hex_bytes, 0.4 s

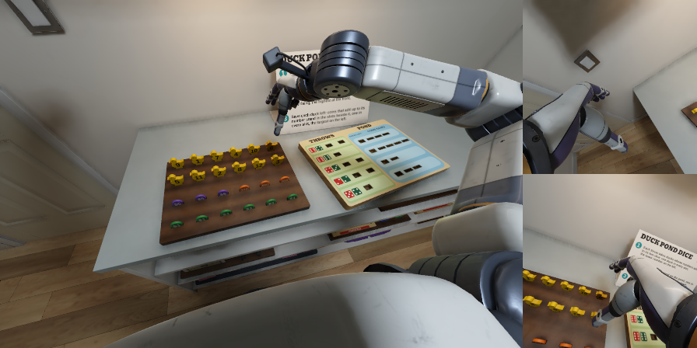R 35 269 423, -32 94 12, -10 -16 98, 96, tips 15 -12 123, 24 105 124, 6 106 125, -10 41 66, -22 39 60. L -508 68 367, 0 100 0, 25 0 -97, 96, tips 15 12 123, 21 -106 124, 4 -106 125, -13 -107 122, -28 -104 102. Base. Head -15 51. Camera 1286, 0 78 63, 100 0 0

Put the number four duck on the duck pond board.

8195D387F9C452F6BD000800800800800800800800800800800800800800800800800800800800800800000800800800800800800800800800800800800800800800800800800800800
